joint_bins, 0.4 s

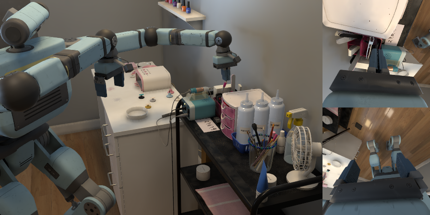R joints 107 10 -85 105 -72 93 -84, 429 59 339, 0 0 -100, 0 -100 0, 94. L joints 89 65 -83 75 90 -87 -38, 669 597 226, 14 -6 -99, -74 -67 -6, 2. Torso joints 246. Camera 1199 -919 840, -45 78 -43, 87 48 -4

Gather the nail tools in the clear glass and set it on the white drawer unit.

128 128 128 128 128 128 128 255 154 109 129 119 131 87 169 0 129
